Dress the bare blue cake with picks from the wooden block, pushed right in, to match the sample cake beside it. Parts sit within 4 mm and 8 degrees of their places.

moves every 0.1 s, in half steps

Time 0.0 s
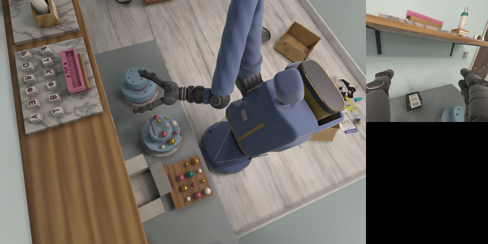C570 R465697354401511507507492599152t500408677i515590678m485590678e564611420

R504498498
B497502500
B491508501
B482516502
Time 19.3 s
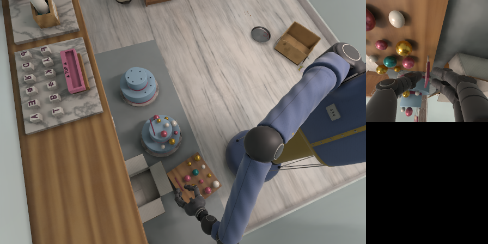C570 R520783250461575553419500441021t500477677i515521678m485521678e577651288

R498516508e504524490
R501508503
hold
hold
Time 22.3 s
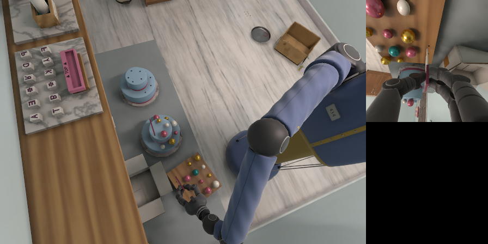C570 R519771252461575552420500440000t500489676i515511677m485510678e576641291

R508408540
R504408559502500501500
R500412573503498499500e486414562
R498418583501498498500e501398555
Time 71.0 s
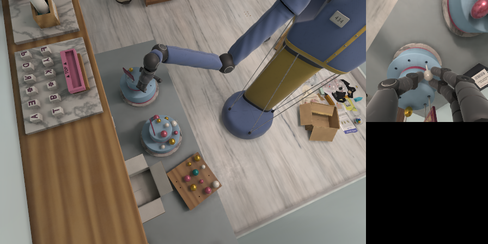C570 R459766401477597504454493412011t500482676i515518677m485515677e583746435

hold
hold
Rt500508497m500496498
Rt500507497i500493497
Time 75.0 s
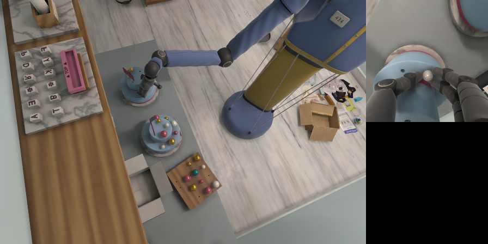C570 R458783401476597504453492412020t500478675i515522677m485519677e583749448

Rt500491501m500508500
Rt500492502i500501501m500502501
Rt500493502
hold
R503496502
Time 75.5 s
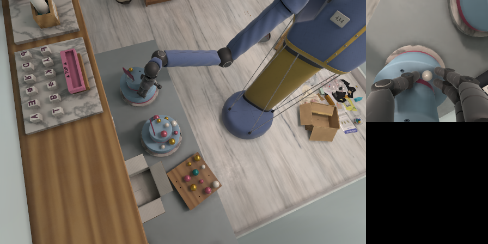C570 R458783401476597504453493412032t500471676i515526678m485526678e583749448

R506482501
R507462500
R507446488498496503500t500502500
R511442474499492506500t500505500
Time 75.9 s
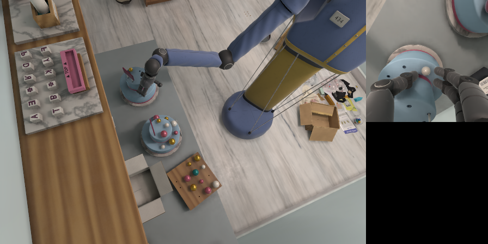C570 R458777400476597503454491411035t500468677i515526678m485526678e584749443

R518438455501488510500
R526430443500484512500e505492465
R536428430499480513500e513496456
R542432425498476515500
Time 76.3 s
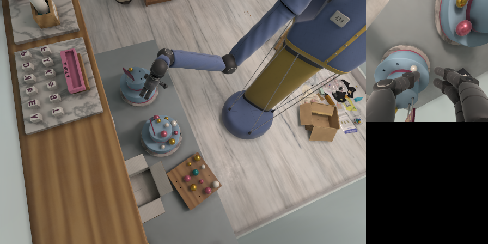C570 R463763389467595499466487407031t500472677i515526678m485526678e588748435

R546438421496474514500
R549438420494472513500
R553442418493470512500
R554446420494470510500
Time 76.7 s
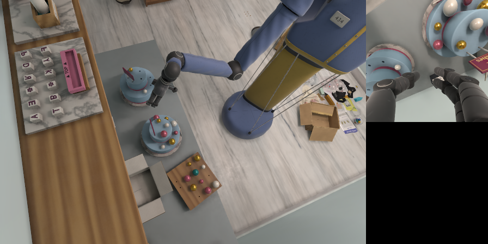C570 R474749369459590486490481402031t500472677i515526678m485526678e596749425

R555452419495468509500
R556458417495468509500e537486431
R558462413493466507500e541482426
R558468413492466505500e543478426
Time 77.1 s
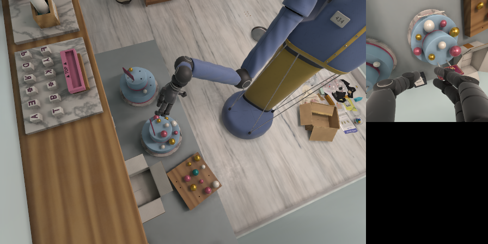C570 R484742354458587474511477403031t500472677i515526678m485526678e606747410

R559478412493466503500e542476427
R559486412496464502500
R562498411499464502500e540482447
R562508411500464500500e536490464
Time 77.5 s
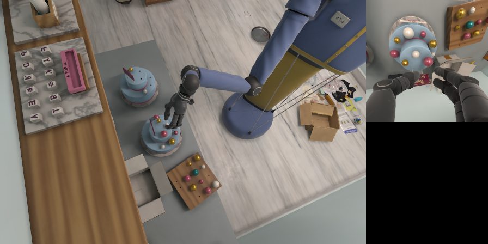C570 R497739334465585462536475410031t500472677i515526678m485526678e617742395

R561518413500464500500e529488468
R556522412500464500500e522480464
R554524409503462499500e509476466
R549528408506462499500e499482476
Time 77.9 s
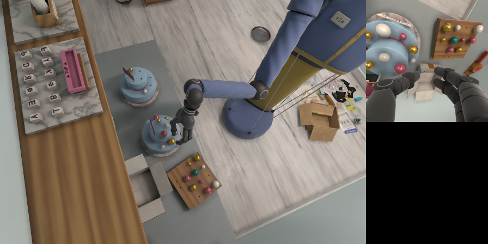C570 R509744315476586455559476423031t500472677i515526678m485526678e623738387

R545528403508464498500e487484487
R540528405508464498500e470482491
R535528404509464501500e455476493
R534534403509464501500e443474498
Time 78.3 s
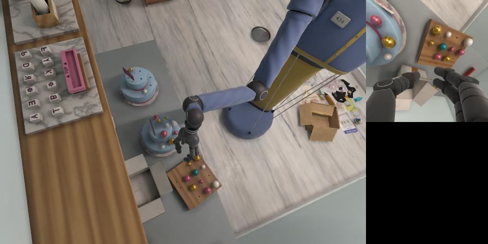C570 R519752292490590457579481442031t500472677i515526678m485526678e620734384

R537540405512466500500
R544544412512466500500
R554552423513466501500
R560558436512468503500
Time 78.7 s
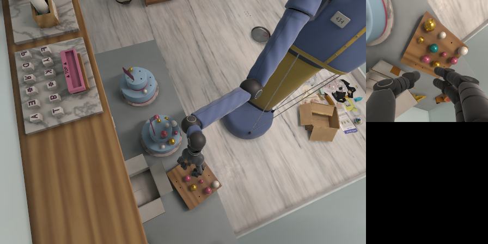C570 R529763274500594465591486462031t500473677i515526678m485526678e609729383

R566564446512470503500
R567566456512472503500
R562562468512474503500
R556556481511478502500
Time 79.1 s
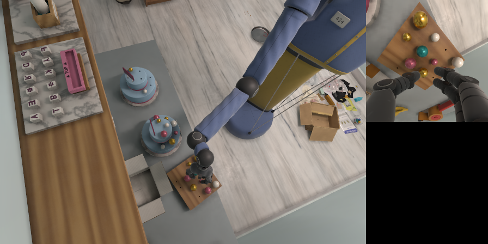C570 R542777266503597475598492480031t500473677i515526678m485526678e603727384

R546544491504488500500
R532532498500496500500
R518516502
hold
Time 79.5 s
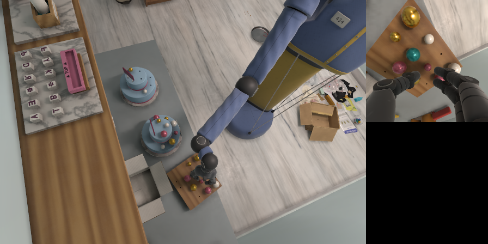C570 R548784265504597476598492483031t500473677i515526678m485526678e604729386

R504496500500500500500
R503496499
R503498499
R504512498
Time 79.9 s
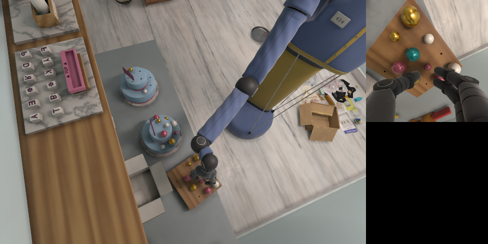C570 R548784265504597476598492483031t500473677i515526678m485526678e603729386

R505528496
R505540496
R505540496
R504534498
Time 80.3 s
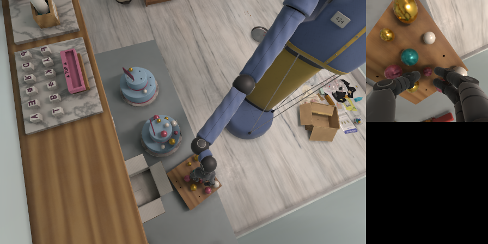C570 R548793264504597476598492483031t500473677i515526678m485526678e600729388

R504526498
R506514499
R504508500
hold
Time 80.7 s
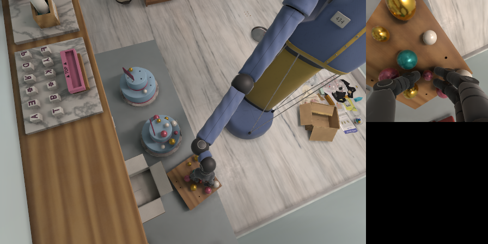C570 R548796263504597476598492483031t500473677i515526678m485526678e598729390

hold
Rt500505500i500496500m500496500
Rt500506500i500495500m500495500
Rt500506500i500495500m500494500
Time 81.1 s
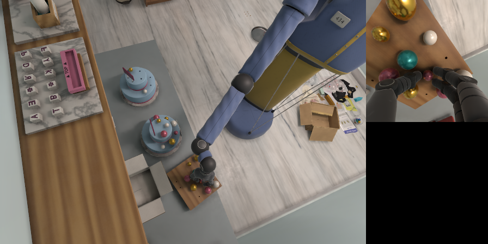C570 R548797263503597476598492483023t500477677i515522678m485522678e598729390

Rt500506500i500495500m500494500
Rt500503499i500498499m500498499
Rt500509497i500494498m500494498
Rt500515494i500489496m500490496
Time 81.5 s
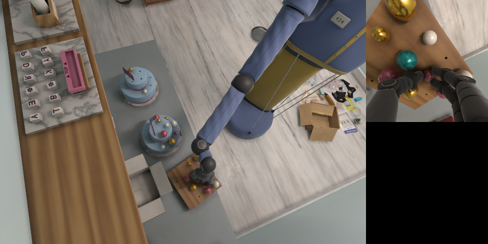C570 R548797263504597476598492483015t500481676i515520678m485518678e598729390

Rt500517493i500487496m500488496
Rt500512495i500489496m500491497
hold
Ri500490497
Rt500511496m500493498
R503494499
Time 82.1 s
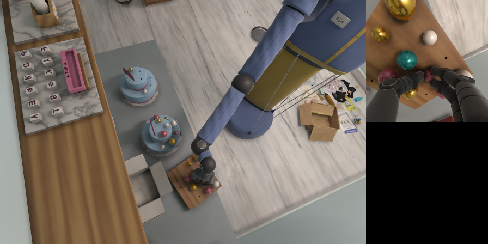C570 R548797263504597476598492483012t500483676i515518678m485516677e598729390

R503478499t500510496
R503458502i500491497m500494498
R503438502t500509496
R504426500
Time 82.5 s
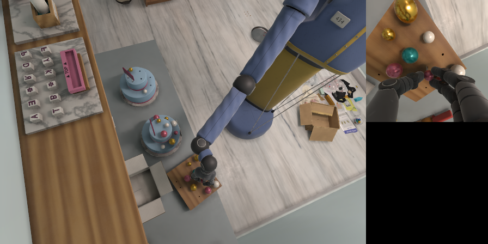C570 R548788263504597476598492483012t500483676i515519678m485516677e600729388

R502428504500502500500t500510496e522488471
R500434512497504501500t500512495i500489496m500493497
R496438530494510501500t500513495m500492497
R489436549489520503500
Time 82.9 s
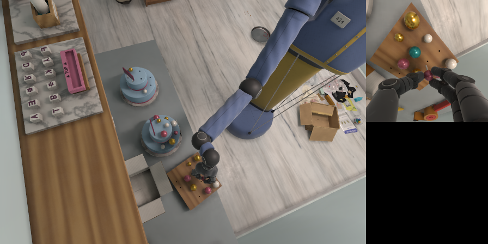C570 R546774268502596472597492478012t500483676i515518678m485516677e609730384

R479444572485528505500i500488496
R472450588484530507500t500512495
R467460595484532507500
R465466596485534509500
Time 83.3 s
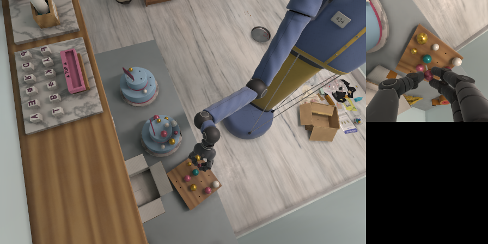C570 R539765286491591461590491458012t500483676i515518678m485516677e623741390

R466470597487534510500
R470472599488534512500
R473472601488534512500
R477472603489534510500
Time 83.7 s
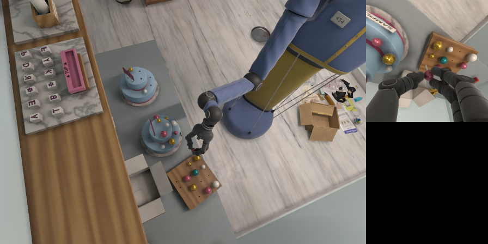C570 R532760306473586457578493438012t500483676i515518678m485516677e624753409

R479470602489534510500
R481472603492532509500t500511496i500489496m500493498
R478474604495530509500
R475476602496528507500
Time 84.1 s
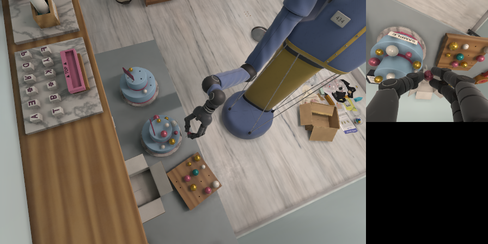C570 R526754328458582461562494422012t500483676i515518678m485516677e622761430

R469480601497526505500i500490496
R465484598498522503500t500510496m500494498
R456486598500520504500t500509496
R450490593501518503500i500491497m500495498e496504521
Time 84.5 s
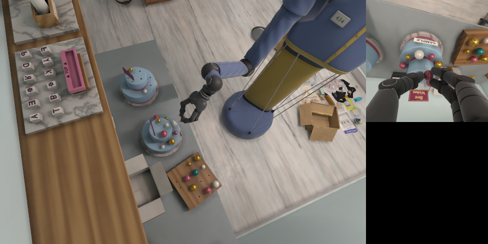C570 R516751349450580466549494413012t500482676i515518678m485516677e622764442

R442494591503514499500t500507497i500492497m500496498e505500489
R439498587502510497500m500497499e510496469
R437500588503508495500t500510496i500491496m500495498e506488452
R437502588504504493500t500513495i500488496m500492498
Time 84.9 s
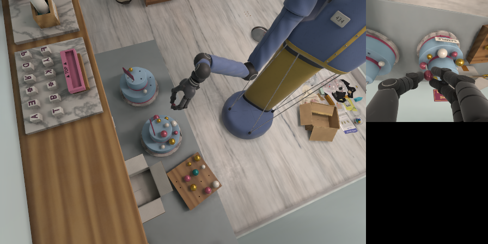C570 R502752368452582470543493410012t500482676i515518677m485516677e626763435

R437504591505502491500t500514494i500487495m500491497
R439504592506500490500t500515494
R442502594506498490500t500514495
R444504595507496488500t500513495m500492497
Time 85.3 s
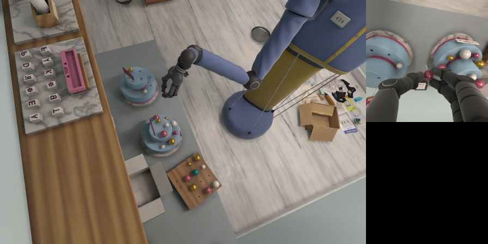C570 R489755387459587471544491411011t500483676i515518677m485516677e625755413

R447504594508494486500
R449504595509494485500t500511495i500489496m500493497e413450465
R449506598510492483500t500510496m500494498
R450506596510492483500i500490496
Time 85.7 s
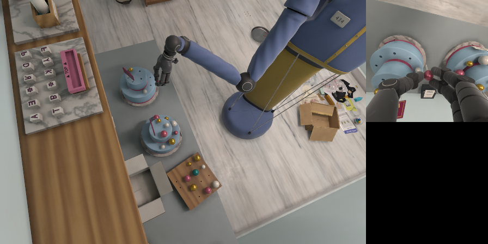C570 R479757405469591473548491413012t500483676i515518677m485516677e609743401

R450508596512492484500
R451512595512492484500i500490497e414494567
R457516582511492486500e430504576
R464518567509494489500
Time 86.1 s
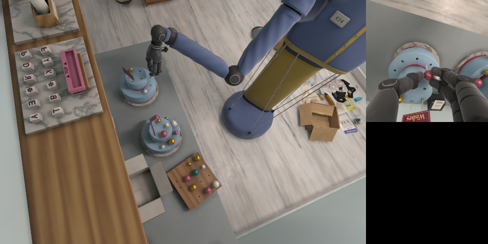C570 R467761425483596479553491416012t500483676i515518678m485516677e592740410

R476522544506496494500
R484522523t500508497i500491496m500496498
R495514509502500501500t500506498i500492497m500497499
Rt500505498i500493497m500498499
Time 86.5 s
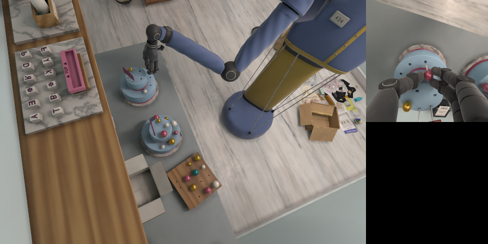C570 R464766430485597481554492416012t500482676i515518678m485516677e588741417

Rt500506498m500497499
hold
R502498501t500508497i500492497m500496499
R500510500498500499500
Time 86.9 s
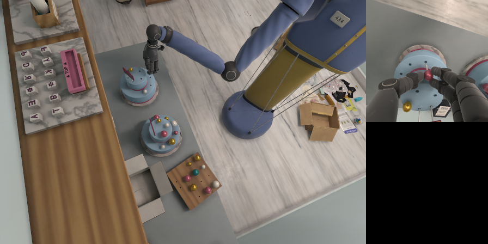C570 R464766430485597481554492416013t500482676i515518677m485516677e588741418

R497524501
R498526499497500501500
R500518500
R503512499
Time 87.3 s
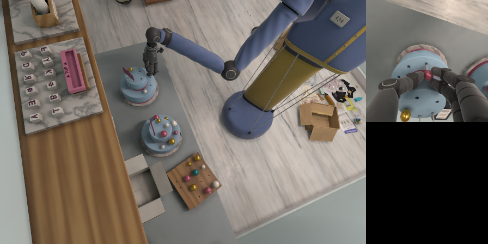C570 R463771430485597480554491416013t500482676i515518677m485516678e588743420

R504512500500500500500
R503512502
R501512503
R501524503t500509497i500491497m500495498
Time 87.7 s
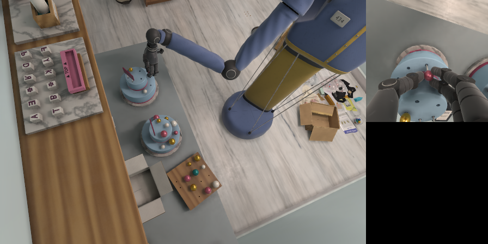C570 R463774430485597480554491416012t500483676i515518677m485516677e589744422

R502536501t500511496i500489497m500493498
R502540501t500514494i500487496m500490496
R503532502t500509496i500494498m500493497
R506526501t500501500i500500501m500498500
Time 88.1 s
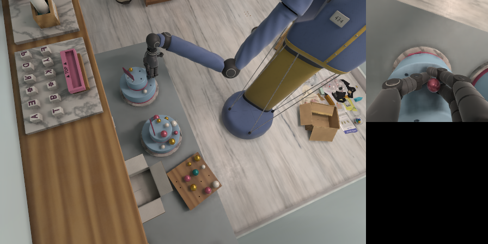C570 R463783430486597480554490416000t500494672i515508674m485509674e591747427

R504522500t500493504i500506503m500504503
R504514500m500505503
R504510500t500490503i500509504m500507502
R502502501t500489503i500511505
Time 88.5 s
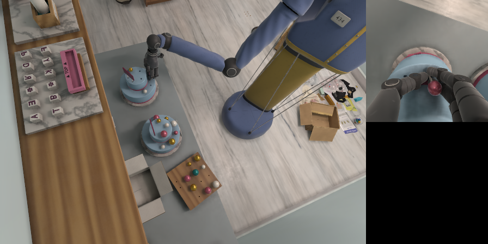C570 R463784430485597480553491416000t500489674i515509674m485515678e591748429

R502494501t500488504i500513506
R503492499t500489504i500513505
Rt500492503i500511504
Rt500494502
